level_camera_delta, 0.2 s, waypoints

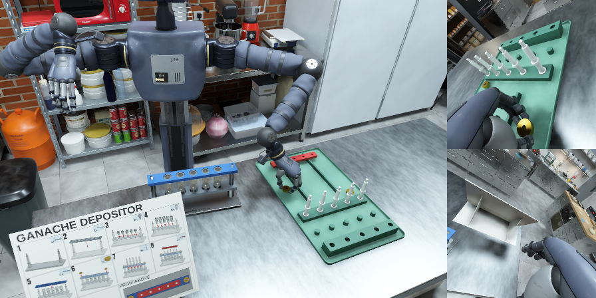R -445 512 913, 0 100 0, 9 0 -100, 96, tips 15 -12 123, 21 106 124, 4 106 125, -13 107 122, -28 104 102. L 262 877 921, 0 100 0, -91 0 41, 21, tips 15 -28 124, 23 -65 125, 6 -64 125, -10 -41 58, -21 -40 53. Base. Camera 914, 1 60 80, 100 -2 0

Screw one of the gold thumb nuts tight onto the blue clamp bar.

R500500501t500500500 L500455500500500500485t501484496i499507498m500507497r500499498l500499499 B500500500
